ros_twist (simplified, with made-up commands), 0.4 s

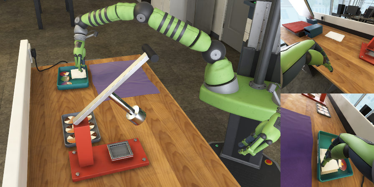R 302 -889 921, -4 2 -100, 96 27 -3, 10, tips 16 22 147, 15 61 144, 6 33 81. L 662 29 1019, 5 -57 -82, -100 -9 0, 7, tips 17 -26 146, 15 -61 144, 6 -34 83. Camera 1420 60 1634, -76 -40 -52, -47 88 0

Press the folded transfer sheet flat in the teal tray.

right_twist: {linear: {x: 0.029, y: 0.008, z: 0.016}, angular: {x: -0.04, y: 0.00, z: 0.15}}
right_gripper: {position: 0.010}
right_thumb: {thumb_x: 0.001, thumb_y: -0.001, thumb_z: -0.002}
right_index: {index_x: 0.000, index_y: 0.000, index_z: 0.000}
right_middle: {middle_x: 0.000, middle_y: 0.000, middle_z: 0.000}
left_twist: {linear: {x: 0.000, y: 0.000, z: 0.000}, angular: {x: 0.00, y: 0.00, z: 0.00}}
left_gripper: {position: 0.006}
left_thumb: {thumb_x: 0.000, thumb_y: 0.000, thumb_z: 0.000}
left_index: {index_x: 0.000, index_y: 0.000, index_z: 0.000}
left_middle: {middle_x: 0.000, middle_y: 0.000, middle_z: 0.000}
